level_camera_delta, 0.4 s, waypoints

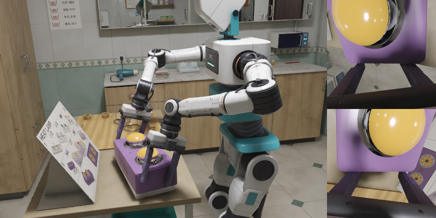R -182 550 1271, -34 94 -6, -86 -33 -38, 85. L -47 554 940, -29 94 -19, 88 34 33, 84. Base. Camera 625, -1 30 95, 100 4 0

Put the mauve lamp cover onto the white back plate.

R508492487498501499499 L494489512500501500501 B500500500
